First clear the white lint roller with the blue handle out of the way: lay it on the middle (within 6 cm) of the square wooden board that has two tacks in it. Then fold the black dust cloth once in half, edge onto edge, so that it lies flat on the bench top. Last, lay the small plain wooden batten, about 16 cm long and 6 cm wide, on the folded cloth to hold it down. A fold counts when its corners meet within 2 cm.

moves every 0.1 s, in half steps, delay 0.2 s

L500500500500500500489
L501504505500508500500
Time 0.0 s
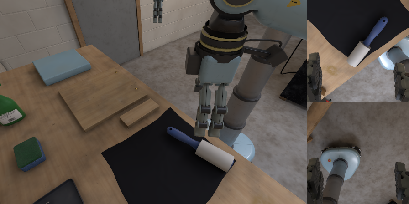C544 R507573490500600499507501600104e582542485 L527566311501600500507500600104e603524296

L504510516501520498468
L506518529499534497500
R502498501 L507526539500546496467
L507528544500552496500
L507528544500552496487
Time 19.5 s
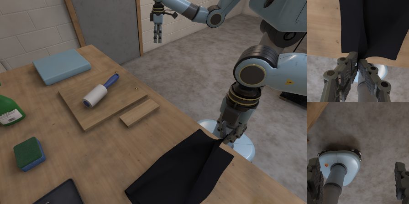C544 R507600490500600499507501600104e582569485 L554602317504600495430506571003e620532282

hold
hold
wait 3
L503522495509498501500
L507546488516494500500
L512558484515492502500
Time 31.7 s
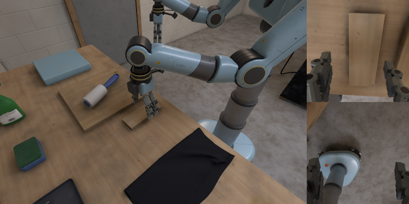C544 R507600490500600499507501600104e582569485 L490611357501600500431500573080e568565354

L500500500
hold
hold
L503514499500498500500
L503530499
L503540499
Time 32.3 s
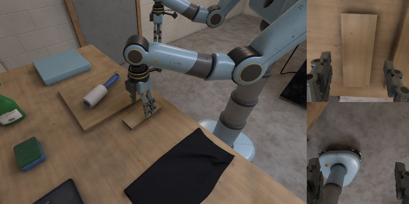C544 R507600490500600499507501600104e582569485 L489612357500600500431500572080e568565355

L501536498
L503532499
L503526499500500500460
L502516501500500500460
L500504500500500500460
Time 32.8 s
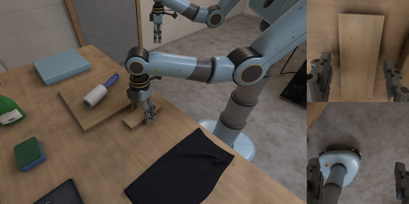C544 R507600490500600499507501600104e582569485 L489621357500600500431500572079e569566355

L500498500502500501460
L500496500502500501460
L500498500500500500490
L500498500500500500490
L500498500500500500490
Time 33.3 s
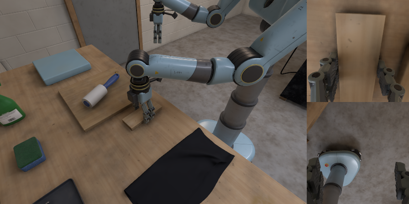C544 R507600490500600499507501600104e582569485 L489621357500600501431500572058e569566355

hold
hold
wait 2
L504474498
L510450492
L525432478
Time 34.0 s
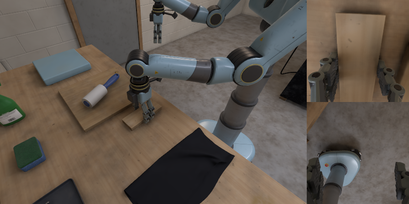C544 R507600490500600499507501600104e582569485 L489621357500600501431500572058e569566355

L542434460
L561454441500502500500
L575480428
L584498422499502497500
L583502419499502497500
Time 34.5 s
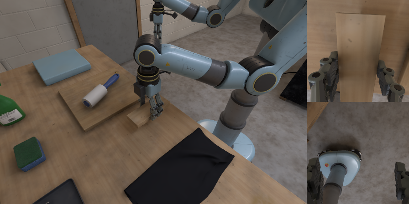C544 R507600490500600499507501600104e582569485 L500607346499600500431499573058e578570343

L582502421
L582502421501502498500
L582500421
L583500419501502498500
L583500419
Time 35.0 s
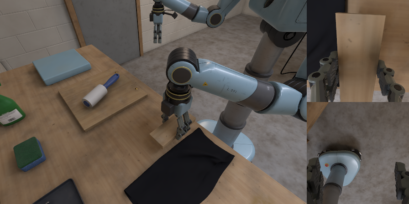C544 R507600490500600499507501600104e582569485 L519608328499600500432500574058e594570323

L579502421500502500500
L571504431500502500500
L560510442501502498500
L542524460
L526536476
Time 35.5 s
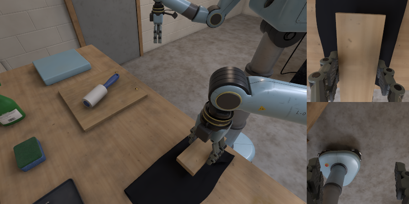C544 R507600490500600499507501600104e582569485 L538609310499600500433499575058e614551294

L515540490
L510536499
L508532502
L507528504
L505516503
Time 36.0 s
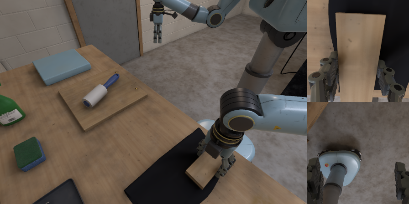C544 R507600490500600499507501600104e582569485 L543618305500600501434500575058e620547291

hold
hold
hold
L500500500500500500514
hold
hold
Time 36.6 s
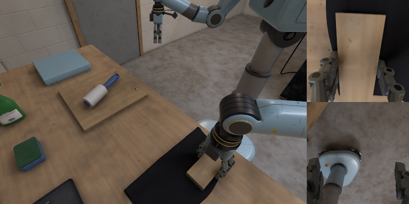C544 R507600490500600499507501600104e582569485 L544621306500600500434500575058e621549292

hold
hold
hold
L502478501
L502456501500500500504
L507432504498502496500
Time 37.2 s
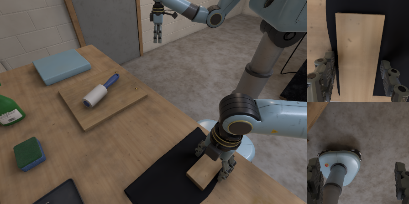C544 R507600490500600499507501600104e582569485 L544621306500600500434500575072e621549292

L515422509493500491516
L528414516489500487500
L536414521485500482518
L540420523483500481500
L536430521485500482510
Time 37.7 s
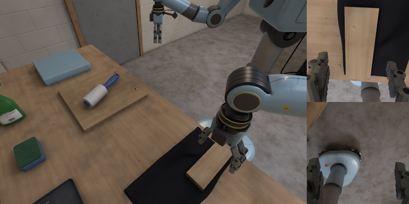C544 R507600490500600499507501600104e582569485 L547603308506600495434508575091e617532283

L530446516489500484500
L522462511491500488500
L513480505
hold
hold
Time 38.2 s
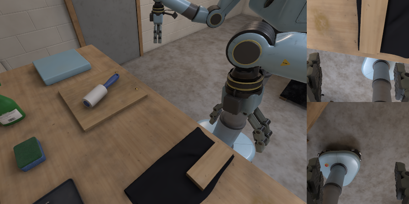C544 R507600490500600499507501600104e582569485 L554589312517597484436523573104e614533283

hold
hold
hold
hold
hold
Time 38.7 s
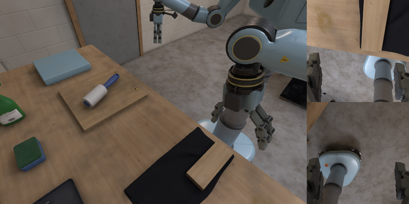C544 R507600490500600499507501600104e582569485 L555588312519597484436524573104e614534283

hold
hold
hold
hold
hold
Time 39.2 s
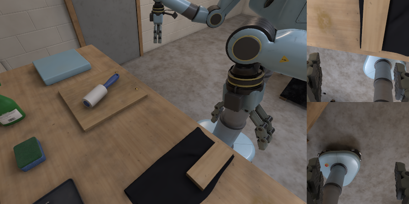C544 R507600490500600499507501600104e582569485 L555588312519597484436524573104e614534283

done
